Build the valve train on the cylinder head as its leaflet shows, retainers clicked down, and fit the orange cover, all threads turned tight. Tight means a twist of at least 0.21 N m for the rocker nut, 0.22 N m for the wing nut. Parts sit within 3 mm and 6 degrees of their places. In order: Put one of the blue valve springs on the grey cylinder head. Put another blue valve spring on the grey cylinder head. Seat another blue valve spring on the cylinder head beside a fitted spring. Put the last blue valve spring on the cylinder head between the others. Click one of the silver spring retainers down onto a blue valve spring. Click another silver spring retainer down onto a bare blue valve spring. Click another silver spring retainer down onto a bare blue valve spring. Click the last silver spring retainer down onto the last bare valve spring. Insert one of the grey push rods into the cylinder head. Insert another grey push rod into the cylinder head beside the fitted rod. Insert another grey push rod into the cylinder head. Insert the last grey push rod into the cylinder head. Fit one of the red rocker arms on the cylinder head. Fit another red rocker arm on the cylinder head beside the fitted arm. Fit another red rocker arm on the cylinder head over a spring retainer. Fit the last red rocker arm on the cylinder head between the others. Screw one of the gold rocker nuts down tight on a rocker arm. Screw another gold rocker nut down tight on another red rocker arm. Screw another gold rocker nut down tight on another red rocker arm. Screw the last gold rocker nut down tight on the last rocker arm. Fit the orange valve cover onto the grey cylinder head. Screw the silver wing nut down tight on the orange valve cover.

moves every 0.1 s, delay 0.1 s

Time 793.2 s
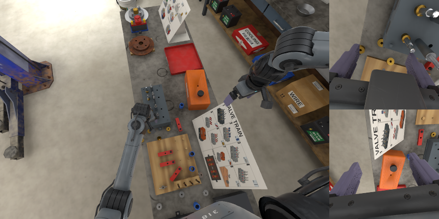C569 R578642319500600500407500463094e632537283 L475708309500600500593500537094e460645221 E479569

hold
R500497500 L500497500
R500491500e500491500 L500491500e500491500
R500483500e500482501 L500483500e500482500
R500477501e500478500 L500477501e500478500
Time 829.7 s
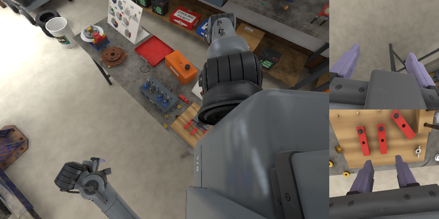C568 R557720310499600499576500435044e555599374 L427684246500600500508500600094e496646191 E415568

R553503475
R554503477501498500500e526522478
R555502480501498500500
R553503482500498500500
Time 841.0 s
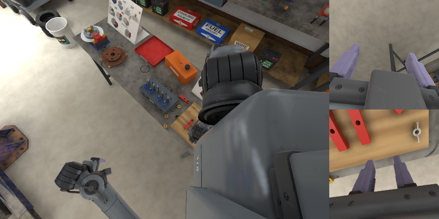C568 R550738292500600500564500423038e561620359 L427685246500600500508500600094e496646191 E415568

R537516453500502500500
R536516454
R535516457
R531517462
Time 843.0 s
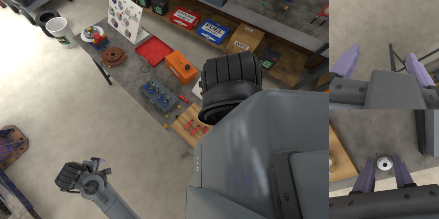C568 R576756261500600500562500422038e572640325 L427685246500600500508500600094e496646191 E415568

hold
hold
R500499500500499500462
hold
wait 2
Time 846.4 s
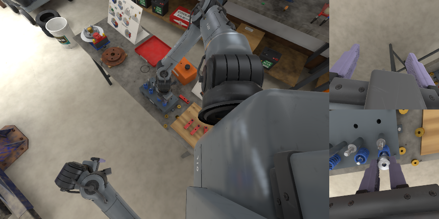C568 R502720357500600500571500430023e542590379 L427685246500600500508500600094e496646191 E415568

hold
hold
hold
R501504501
R502507501500500501500
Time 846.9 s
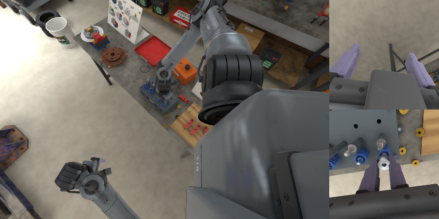C568 R501720357500600500571500430023e542590378 L427685246500600500508500600094e496646191 E415568

R502509500
R501509500
R500510500
R500511500
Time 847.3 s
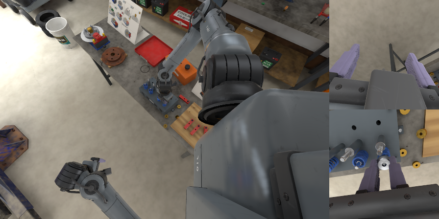C568 R502724358499600500571501430023e542593378 L427685246500600500508500600094e496646191 E415568

R500512499
R500512500
R500511500
hold
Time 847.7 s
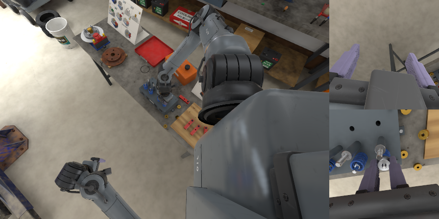C568 R502727358500600500571500430023e542596377 L427685246500600500508500600094e496646191 E415568

R500504500
R500499500
R500498500
hold
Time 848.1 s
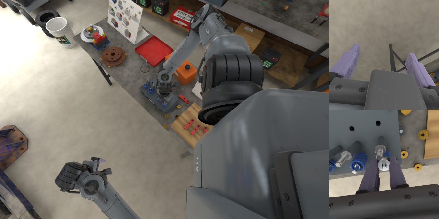C568 R502727358499600500571500430023e542596377 L427685246500600500508500600094e496646191 E415568

hold
hold
R500500500
hold
hold
hold
R500500500500500500515
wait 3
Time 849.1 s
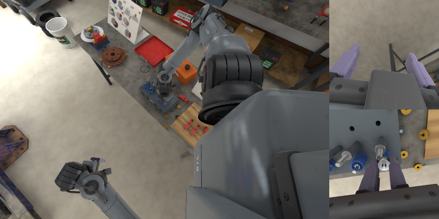C568 R502727358499600500571501430023e542596377 L427685246500600500508500600094e496646191 E415568

hold
hold
R502495497500501500500
R507483489499502500500
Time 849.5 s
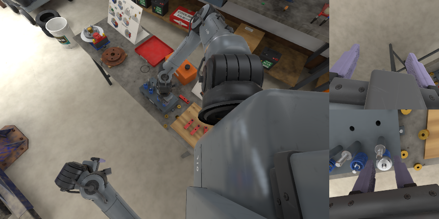C568 R502727358499600500571501430038e542596377 L427685246500600500508500600094e496646191 E415568

R514476480499505500500
R522481470500509500500
R530490460500513500500
R535497455500517500500
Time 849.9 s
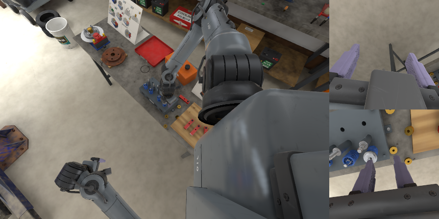C568 R508719349499600500565500424038e543588379 L427685246500600500508500600094e496646191 E415568

R539501455500520500500
R542502456499522500500
R544502458499524499500
R545502460500525499500
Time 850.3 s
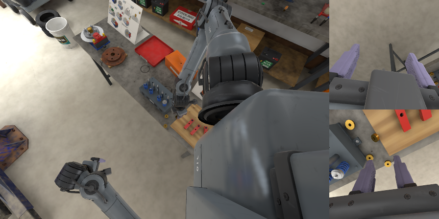C568 R525719329499600499539500408038e548591378 L427685246500600500508500600094e496646191 E415568

R547502461500526500500
R549502464500527500500
R551501467500526500500
R552502469500525500500
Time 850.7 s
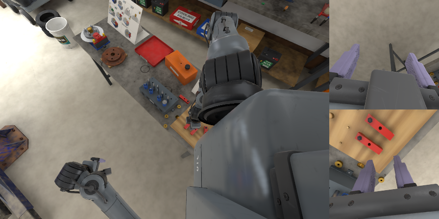C568 R546720312500600499499499400038e557599373 L427685246500600500508500600094e496646191 E415568

R553502472500525500500
R554502475500523500500
R554502478500520500500
R552504480500517500500e529510476
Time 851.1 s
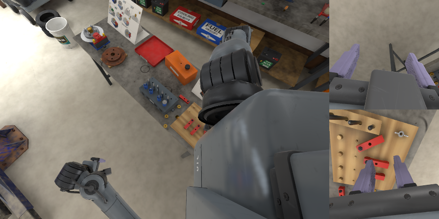C568 R570720299500600499462499407038e573606364 L427685246500600500508500600094e496646191 E415568

R544511484501513501500e523512477
R530526490501508501500e516516478
R519540494500505500500
R513549496500503500500
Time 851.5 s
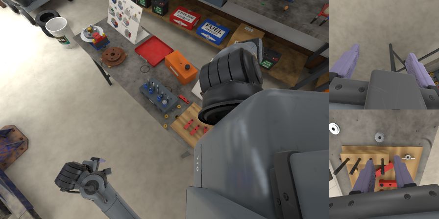C568 R590727292500600500444500417038e584612353 L427685246500600500508500600094e496646191 E415568

R511548497500502499500
R508539497
R504526499500501500500
R502512500
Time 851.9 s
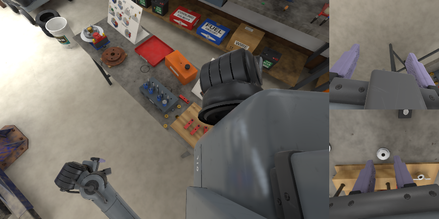C568 R595747290500600500441500419038e586621342 L427684246500600500508500600094e496646191 E415568

hold
hold
hold
R500506500500500499500
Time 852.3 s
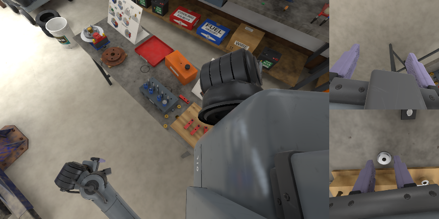C568 R595750290500600500440500420038e586623340 L427685246500600500508500600094e496646191 E415568

R500512500
R499512500
R500508500
R500505500
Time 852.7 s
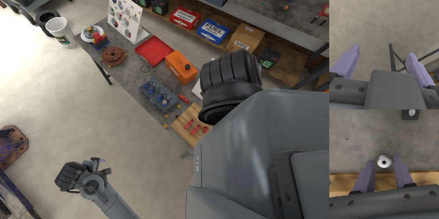C568 R595753290500600500440500420038e586625338 L427685246500600500508500600094e496646191 E415568

R500503500
R500502501
hold
hold
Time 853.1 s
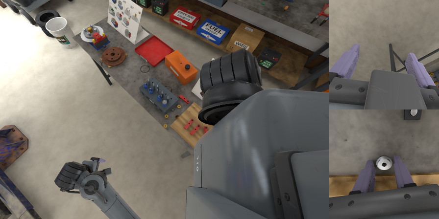C568 R595755290500600500440500420038e586626337 L427685246500600500508500600094e496646191 E415568

hold
R500500500500500500462
hold
hold
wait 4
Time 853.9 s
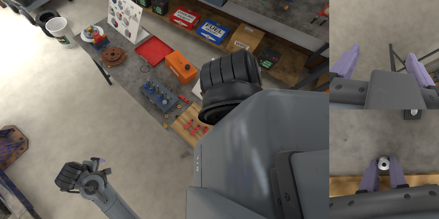C568 R595755290500600500440500420023e585626337 L427685246500600500508500600094e496646191 E415568

hold
R500490500
R498472501e499486519
R496456505500499500500e497477529
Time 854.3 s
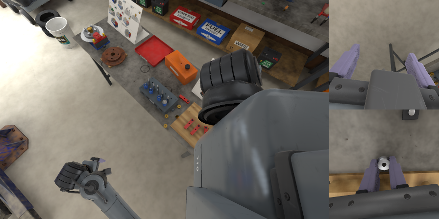C568 R595752290501600500440500420023e586625338 L427684246500600500508500600094e496646191 E415568

R492447508500498500500e496472533
R490445508500497500500
R488447509500497501500
R481459513500495501500
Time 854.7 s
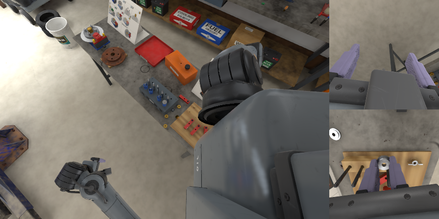C568 R591728293501600500443500418023e584613352 L427685246500600500508500600094e496646191 E415568

R471477521500492500500
R460489529500488500500
R454493534500484501500
R451495536500481501500
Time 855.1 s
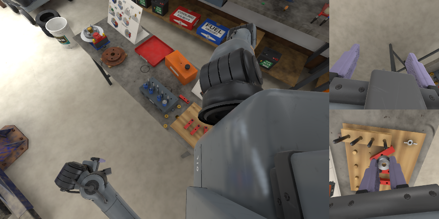C568 R577719304501600500456500410023e575603364 L427685246500600500508500600094e496646191 E415568

R451495536499479500500
R451495536500478499500
R451494537500477500500
R451495537500477500500
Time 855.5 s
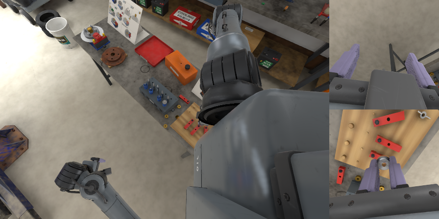C568 R555716320500600500488500401023e558592375 L427685246500600500508500600094e496646191 E415568

R451495537500476500500
R452495536500476500500
R452495536500477500500
R452495536500478499500
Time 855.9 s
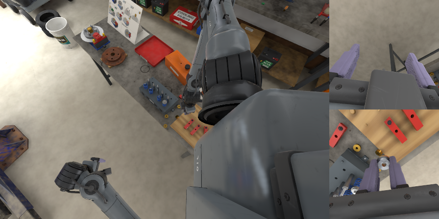C568 R533714337500600500525500403023e547582380 L427685246500600500508500600094e496646191 E415568

R451495536500478499500
R451495536500479500500
R451496536500481500500
R453501535500484500500
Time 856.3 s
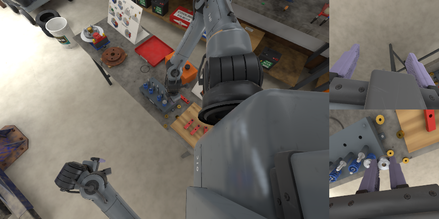C568 R511711353500600500556500417023e542578381 L427685246500600500508500600094e496646191 E415568

R458509532500487500500
R467516525500490500500
R477520516500494500500
R487517509
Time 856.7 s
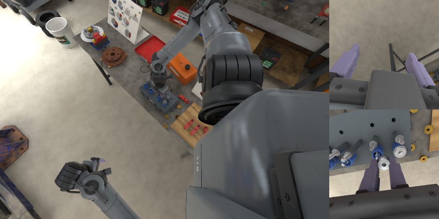C568 R494716366501600499570499428023e541588379 L427685246500600500508500600094e496646191 E415568

R495511503501499500500
R499505501
hold
hold
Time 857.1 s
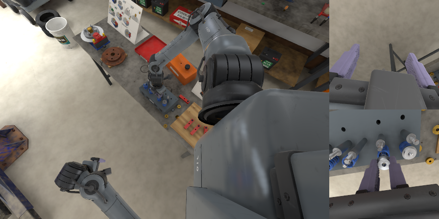C568 R492720367501600500571499430023e540595377 L427685246500600500508500600094e496646191 E415568

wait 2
R500503501500500501500
R500506501
R500508500
R500508500
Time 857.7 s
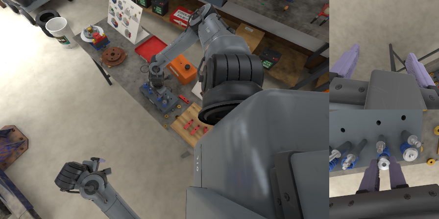C568 R492722368500600500571500430023e541596377 L427685246500600500508500600094e496646191 E415568

R500510500
R500512500
R500512499
R500511500
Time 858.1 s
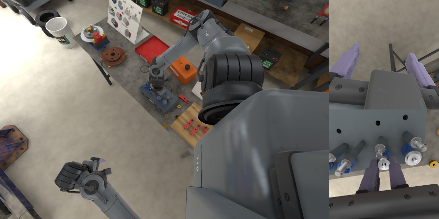C568 R492727368500600500571500430023e541600375 L427685246500600500508500600094e496646191 E415568

R500510500
hold
R500504500
R500498500
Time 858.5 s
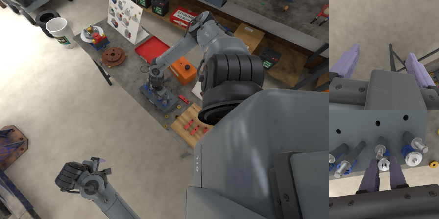C568 R492727367500600500571500430023e540601375 L427685246500600500508500600094e496646191 E415568

R500497500
hold
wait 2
R500500500
hold
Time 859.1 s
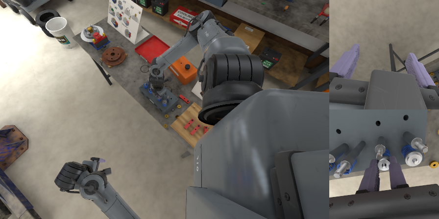C568 R492727368500600500571500430023e541600375 L427684246500600500508500600094e496646191 E415568

hold
hold
R500500500500500500515
hold
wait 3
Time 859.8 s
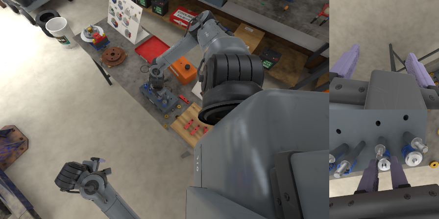C568 R492727368500600500571500430034e541601375 L427685246500600500508500600094e496646191 E415568

hold
R502493500
R507476500
R514465501
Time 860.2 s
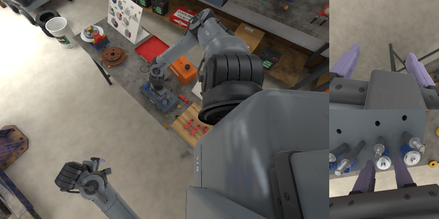C568 R493724367500600500571500430038e541599376 L427685246500600500508500600094e496646191 E415568

R522467500
R533478497499501500500
R547490495
R556498493500501500500
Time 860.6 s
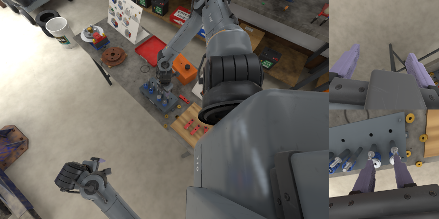C568 R505712367500600500570500429038e542580381 L427685246500600500508500600094e496646191 E415568

R559503491500502500500
R559504489
R559505488500501500500
R558506486500501500500
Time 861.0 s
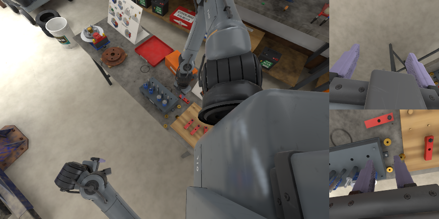C568 R531713362500600500569500428038e541570381 L427685246500600500508500600094e496646191 E415568

R557506483499502501500
R557506480
R556506479500501500500
R555506477500502500500
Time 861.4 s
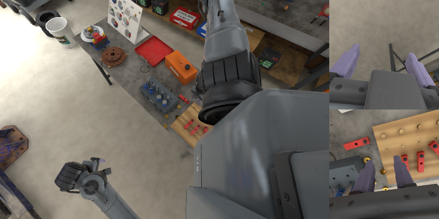C568 R557716354499600499567500426038e545574381 L427685246500600500508500600094e496646191 E415568

R554506475500502500500
R553506473501502500500
R551506471500502500500
R551506469
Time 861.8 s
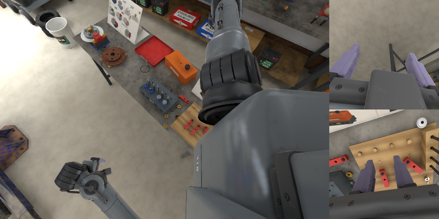C568 R581719343500600500565500424038e555584378 L427685246500600500508500600094e496646191 E415568

R550505467500501500500
R548508466500502500500
R542515468
R538522469
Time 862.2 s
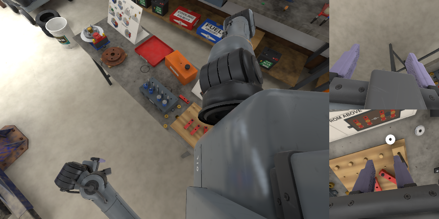C568 R603722328500600499563500423038e570595370 L427685246500600500508500600094e496646191 E415568

R534530470501501500500
R531536472
R525542475
R519541481
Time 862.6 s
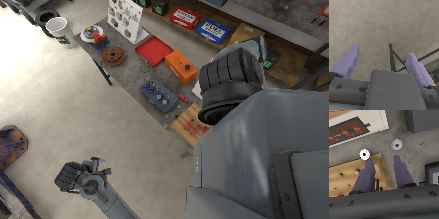C568 R618737315499600500563500422038e584609355 L427685246500600500508500600094e496646191 E415568

R513534487
R508524493
R503511497
hold
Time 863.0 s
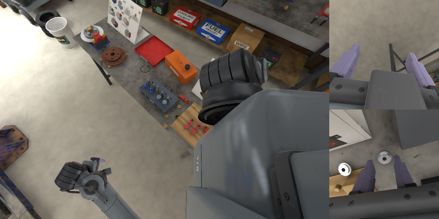C568 R623750310499600500563501422038e590620340 L427685246500600500508500600094e496646191 E415568

hold
hold
R499506501500501499500
R499511502e496509495
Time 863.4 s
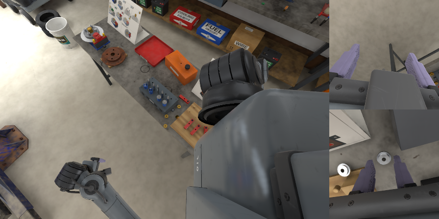C568 R623750310500600500562500422038e590620339 L427685246500600500508500600094e496646191 E415568

R499512501
R501509500
R501505499
R499503500
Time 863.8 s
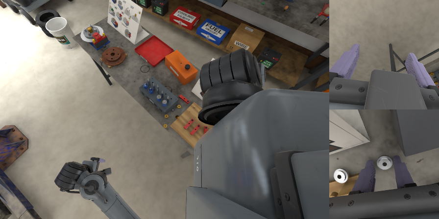C568 R623755310500600500562500421038e589623336 L427684246500600500508500600094e496646191 E415568

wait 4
R500500500500500500462
hold
hold
hold
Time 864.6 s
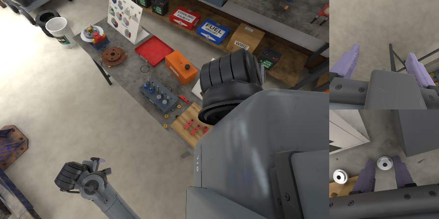C568 R623755310500600500562500421038e589624336 L427684246500600500508500600094e496646191 E415568

hold
hold
R500497500
R498484502
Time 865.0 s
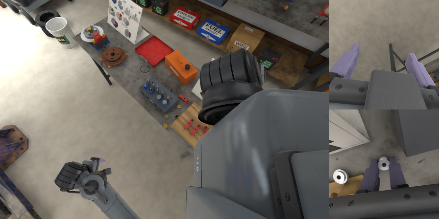C568 R623755310500600500562500421023e589624336 L427684246500600500508500600094e496646191 E415568

R495469507
R488458517
R480454524
R473458530
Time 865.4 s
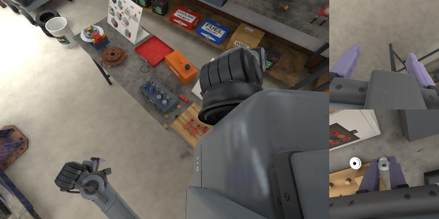C568 R619740315501600500562500421023e587615348 L427685246500600500508500600094e496646191 E415568

R469465533499499501500
R464476536
R459485539500499500500
R455490540500499500500
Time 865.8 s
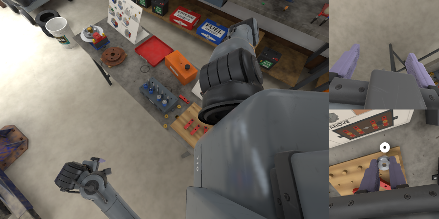C568 R604727330500600500563500422023e575600366 L427685246500600500508500600094e496646191 E415568

R454490540500499500500
R453490539500499500500
R452490537500499500500
R452490535500498500500
